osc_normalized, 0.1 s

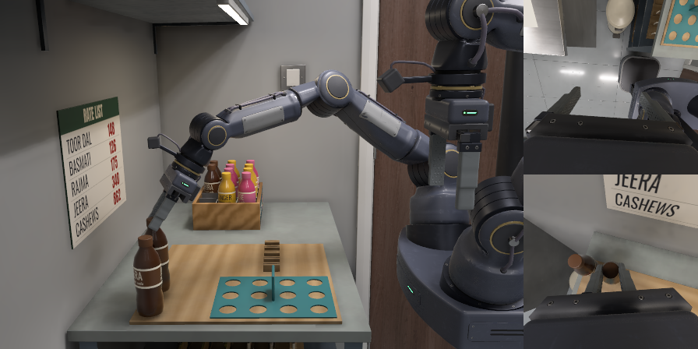R 717 54 179, 53 21 -82, 37 -93 0, 27. L 218 382 335, 0 0 -100, 0 -100 0, 110. Base. Camera 437 1048 510, 5 -97 -23, -100 -5 -2

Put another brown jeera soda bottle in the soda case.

[0.007, -0.072, 0.060, 0.001, -0.004, -0.013, 0.68, 0.000, 0.000, 0.000, 0.000, 0.000, 0.000, -1.00, 0.000, 0.000, 0.000]
